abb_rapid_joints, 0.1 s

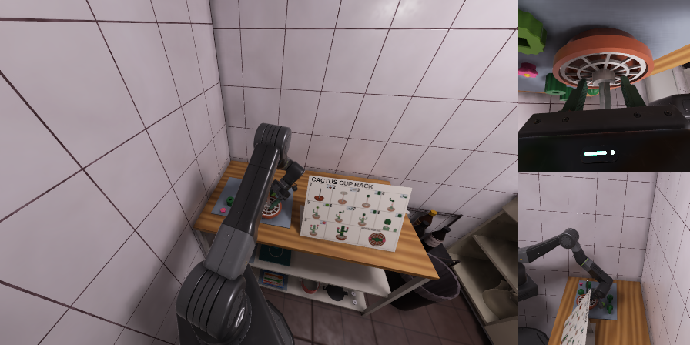R joints 50 70 59 26 88 30, 416 -357 820, -1 69 -72, -100 -2 0, 54. Torso joints 491. Camera -93 -41 1542, 68 -34 -65, -45 -89 0
MoveAbsJ [49.6,69.7,58.5,26.3,88.4,29.8], vmax, fine, tool0;
g_MoveTo 53.7;
Set_torso [491.1];

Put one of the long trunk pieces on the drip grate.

MoveAbsJ [49.4,69.6,57.0,24.6,89.5,29.3], vmax, fine, tool0;
